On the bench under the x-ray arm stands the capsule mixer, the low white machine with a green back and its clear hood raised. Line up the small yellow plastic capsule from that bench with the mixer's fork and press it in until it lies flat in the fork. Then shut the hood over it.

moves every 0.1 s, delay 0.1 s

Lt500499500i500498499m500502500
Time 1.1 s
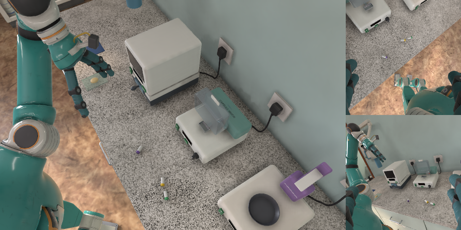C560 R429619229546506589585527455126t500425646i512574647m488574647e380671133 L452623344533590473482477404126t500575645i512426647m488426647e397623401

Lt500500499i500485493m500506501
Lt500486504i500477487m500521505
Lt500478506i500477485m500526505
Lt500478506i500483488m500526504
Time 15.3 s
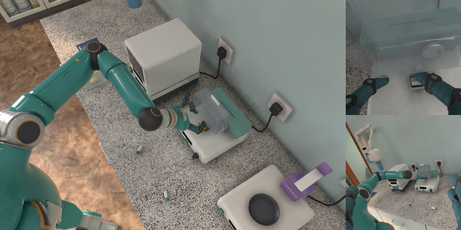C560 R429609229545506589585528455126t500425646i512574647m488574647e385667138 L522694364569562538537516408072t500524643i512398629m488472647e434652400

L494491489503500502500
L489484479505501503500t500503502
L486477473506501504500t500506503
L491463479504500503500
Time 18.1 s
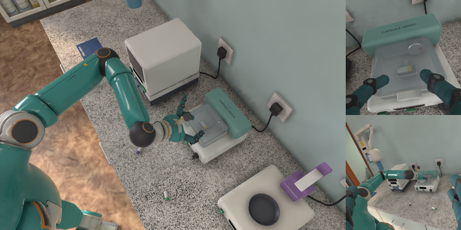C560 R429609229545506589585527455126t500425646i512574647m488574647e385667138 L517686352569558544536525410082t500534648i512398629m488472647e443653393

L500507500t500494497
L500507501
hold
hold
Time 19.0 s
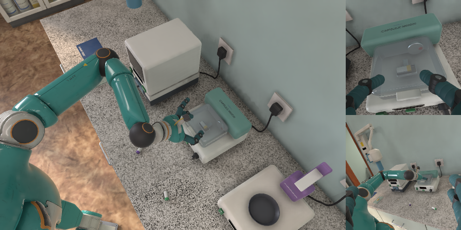C560 R429609229545506589585527455126t500425646i512574647m488574647e385667138 L517686352569558544536525410085t500545645i512431645m488456647e443652394

L492471495t500532495i500490501m500476500
L489469494t500508501i500489500m500484500e503481498
L488472493t500496504i500494500e503480498
L491479495t500493504e502485498
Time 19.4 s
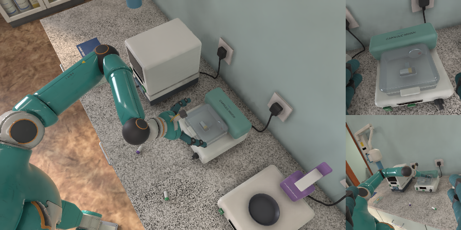C560 R429609229545506589585527455126t500425646i512574647m488574647e385667138 L513674350569557544536525410126t500581642i512427647m488427647e445645393

L495487497t500496502e501490498
L498494499e501494499
hold
hold
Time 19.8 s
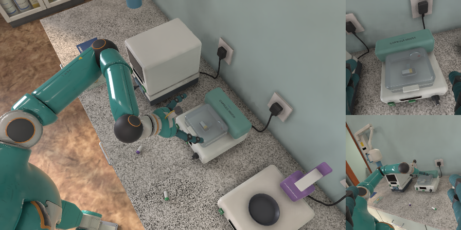C560 R429609229545506589585528455126t500425646i512574647m488574647e385667138 L511669349569558544536526410126t500575645i512426647m488426647e445643392

hold
hold
hold
hold
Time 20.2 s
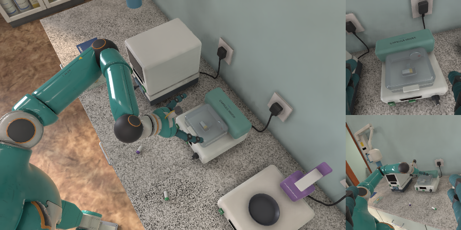C560 R429609229545506589585527455126t500425646i512574647m488574647e385667138 L511669349569558544536526410126t500575645i512426647m488426647e445642393

hold
hold
hold
hold
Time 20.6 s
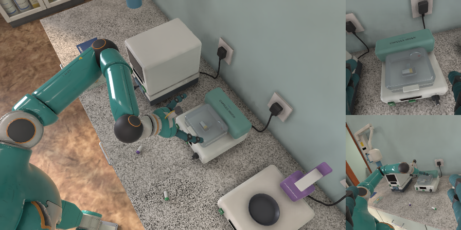C560 R429609229545506589585527455126t500425646i512574647m488574647e385667138 L511669349569558544536526410126t500575645i512426647m488426647e445642393

hold
hold
hold
hold
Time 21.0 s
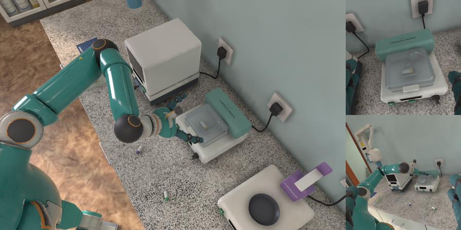C560 R429609229545506589585527455126t500425646i512574647m488574647e385667138 L511669349569558544536526410126t500575645i512426647m488426647e445642393

done
